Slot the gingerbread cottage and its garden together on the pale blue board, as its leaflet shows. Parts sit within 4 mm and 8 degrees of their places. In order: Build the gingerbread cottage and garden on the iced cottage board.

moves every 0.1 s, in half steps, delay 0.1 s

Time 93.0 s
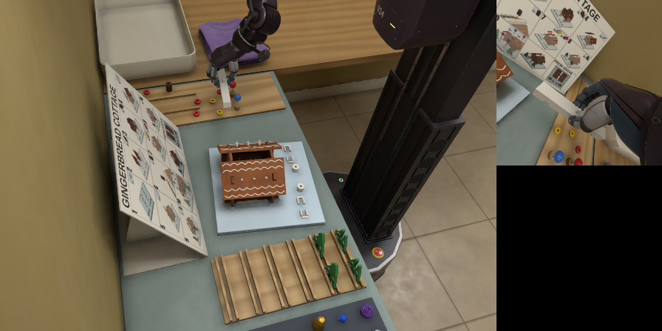C551 R492682464500600500401500483015t513526604i520553605m505553605r491535547l482535543e514601525

R517490455498460499500
R517492455500462500500
R517492455500462500500
R517494455497460501500
R517494455497460501500e499490480
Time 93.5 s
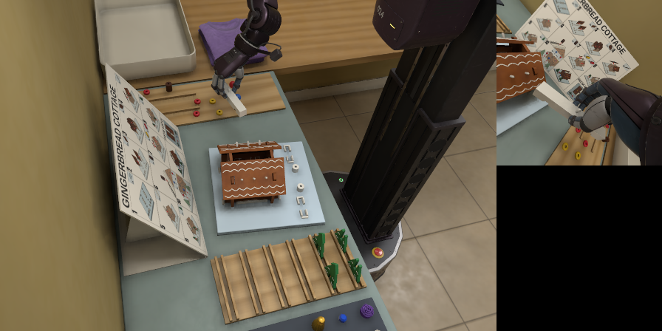C551 R496680453500600500414500450015t513526604i520553605m505553605r491535547l482535543e514601523

R517494455498462499500e499488474
R517494453498462499500e500486472
R518494451498460499500
R517494453497460501500e500496472
R517496453497462501500e499504474
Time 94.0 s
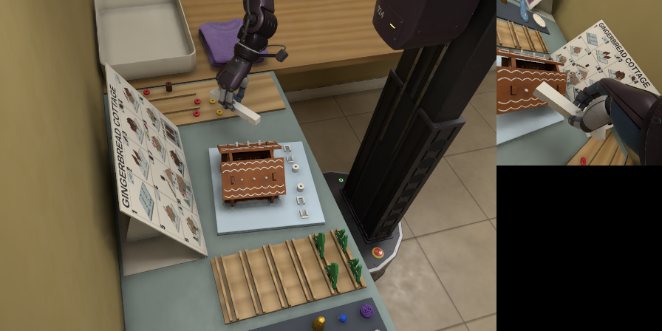C551 R500679441501600498437499422015t513526604i520553605m505553605r491535547l482535543e514598516

R521496450499462502500e501496464
R519496447499462502500e503486456
R519498447500460500500e505488451
R520500446498462499500e508490445
R522500446498462499500e511488436
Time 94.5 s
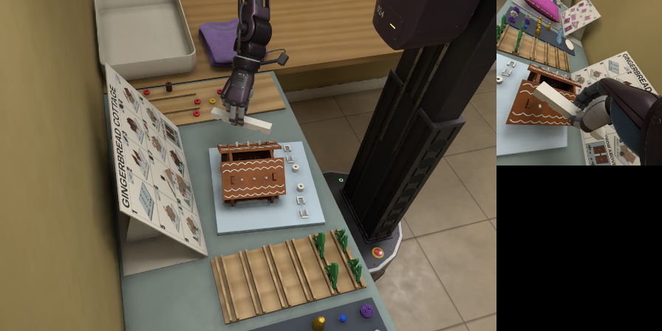C551 R505679426501600498471498404015t513526604i520553605m505553605r491535547l482535543e514595503

R521500444497462501500e511498442
R519502443499464504500e500542472
R520506446499466504500
R517510453497470501500
R515514465498478499500
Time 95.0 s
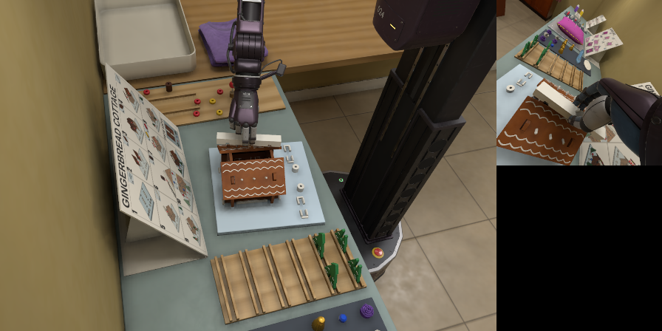C551 R509680413501600497499497400015t513526604i520553605m505553605r491535547l482535543e515602496

R512516479500486500500
R509512488499492502500
hold
hold
Rt500517494m500492497r500501500
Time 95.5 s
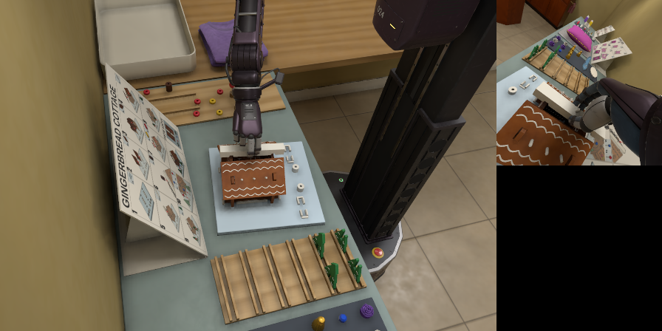C551 R511683409501600496509496400015t513526604i520553605m505553605r491535547l482535543e515612493

hold
R502500501
R502502501499498497500
R502506501497496497500
R500510500499496497500
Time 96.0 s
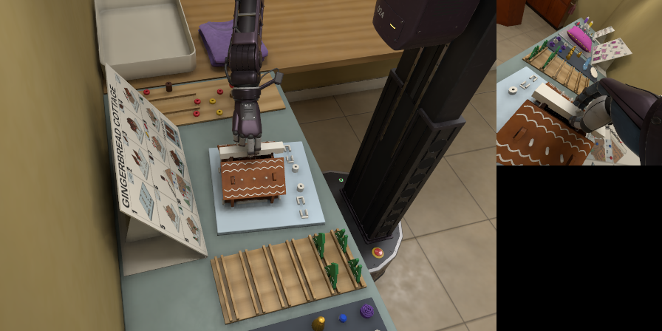C551 R511683409502600495510495401015t511526604i520552605m505554605r491536547l482535543e515614494

R502512501
R503512499
R503512499
hold
Rt502517495
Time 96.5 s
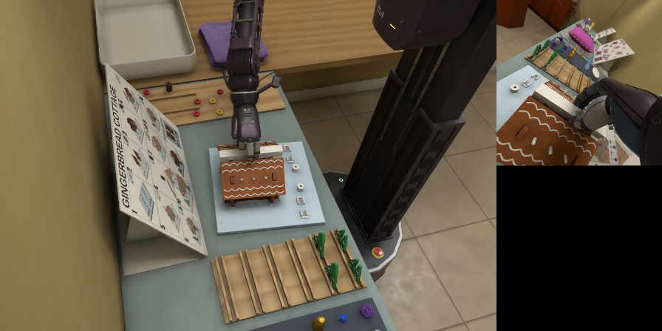C551 R511686409503600495511495401015t512526604i520552605m505554605r491536547l482535543e516617494

hold
hold
Rt501511497i499494498m500495498
Rt500502500i500499500m500499500
Rt500498500i500502500m500502500
